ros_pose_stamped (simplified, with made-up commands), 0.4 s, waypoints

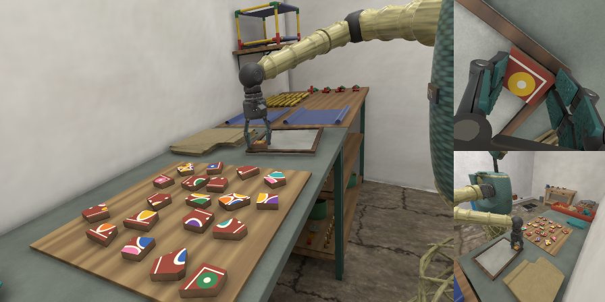R 638 -357 48, 0 0 -100, 94 34 0, 58. Base. Camera 328 579 344, 41 -86 -31, -91 -38 -13
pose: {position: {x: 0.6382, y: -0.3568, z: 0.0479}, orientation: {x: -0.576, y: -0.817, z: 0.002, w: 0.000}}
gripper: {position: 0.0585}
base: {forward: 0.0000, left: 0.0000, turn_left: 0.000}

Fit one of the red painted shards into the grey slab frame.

pose: {position: {x: 0.6389, y: -0.3569, z: 0.0405}, orientation: {x: -0.572, y: -0.821, z: 0.001, w: 0.003}}
gripper: {position: 0.0474}
base: {forward: 0.0004, left: 0.0000, turn_left: 0.000}
